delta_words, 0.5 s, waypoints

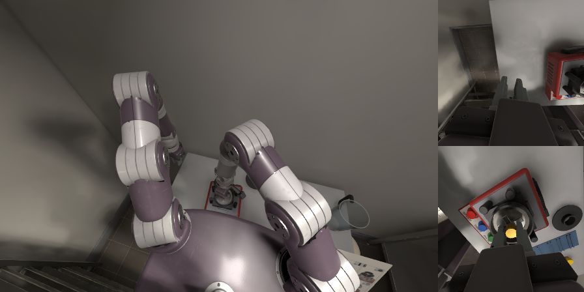R 25 779 285, 1 100 0, 48 0 88, 24. L -208 720 429, 0 100 0, 87 0 -50, 17. Base. Camera 971, 0 81 59, 100 0 0

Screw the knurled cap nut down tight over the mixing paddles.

R left 1 cw 62 close 24 L right 0 tipaway 0 B500500500
